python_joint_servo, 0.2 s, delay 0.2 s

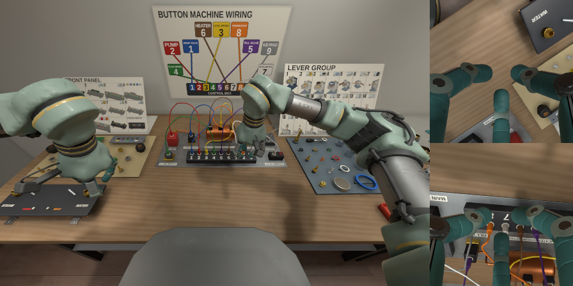R joints 88 29 -77 107 -140 126 147, 492 -113 147, 12 -1 -99, 42 91 4, 25, tips 0 -20 147, 18 10 147, -18 10 147. L joints 106 58 -86 139 -134 144 115, 331 310 200, 5 29 -96, -2 96 29, 23, tips 0 20 146, 17 -10 147, -17 -10 146. Torso joints 308. Base. Head 0 42. Camera 109 1 549, 74 0 -68, 0 -100 0
right.servo_j([1.531, 0.510, -1.343, 1.873, -2.448, 2.206, 2.566])
right.gripper.move(0.025)
right.move_thumb(0.000, -0.020, 0.147)
right.move_index(0.018, 0.010, 0.147)
right.move_middle(-0.018, 0.010, 0.147)
left.servo_j([1.855, 1.010, -1.509, 2.433, -2.336, 2.518, 2.002])
left.gripper.move(0.023)
left.move_thumb(0.000, 0.020, 0.146)
left.move_index(0.017, -0.010, 0.147)
left.move_middle(-0.017, -0.010, 0.146)
torso.move(0.308)
base.move(0.000, 0.000, 0.000)
head.move(-0.001, 0.741)

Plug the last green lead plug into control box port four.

right.servo_j([1.662, 0.721, -1.425, 2.138, -2.351, 2.320, 2.384])
right.move_thumb(0.000, -0.020, 0.146)
right.move_index(0.018, 0.011, 0.147)
left.servo_j([1.855, 1.010, -1.510, 2.433, -2.337, 2.518, 2.002])
left.gripper.move(0.024)
left.move_index(0.016, -0.010, 0.146)
left.move_middle(-0.016, -0.010, 0.146)
head.move(-0.003, 0.741)
